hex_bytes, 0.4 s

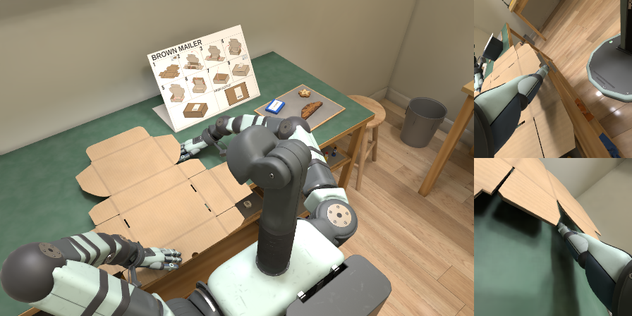R -160 980 986, -21 98 -3, -97 -22 -11, 25, tips 47 87 62, 22 121 81, 3 129 86, -15 122 82. L -217 965 527, -10 99 -11, -73 -15 -67, 24, tips 47 -87 63, 22 -118 84, 4 -129 85, -14 -121 83. Base. Camera 1753, 1 70 72, 100 -1 0

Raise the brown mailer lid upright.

83785F8227E98087FDADF8008008008008008007FB8107F08008008008018147468847F87BAB3B8008008007FB7EE7EF8008008007F9809815800800800
